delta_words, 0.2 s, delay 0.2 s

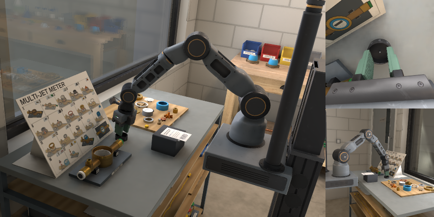R -118 649 1270, -13 98 12, 60 -2 80, 30. Base. Camera 694, 4 38 92, 100 -10 0

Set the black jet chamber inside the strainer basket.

R right 4 up 1 near 4 tipnear 7 ccw 3 tipright 8 close 21 B500500500
